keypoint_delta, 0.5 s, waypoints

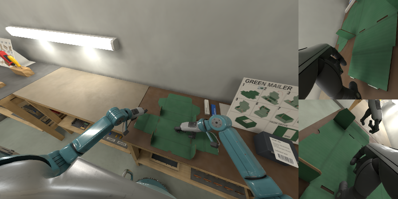R 204 575 251, 0 100 0, -91 0 42, 30, tips 16 16 107, 16 78 107, 6 43 74. L -68 566 377, -4 93 37, -85 17 -51, 29, tips 16 -16 107, 16 -78 108, 6 -44 74. Base. Head 19 47. Camera 587, 0 73 68, 100 0 0

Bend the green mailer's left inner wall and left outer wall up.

R500505500506500497494500503t499495506i499505507m500500500 L500510499496501500503499505t500500500i500500500m500500499
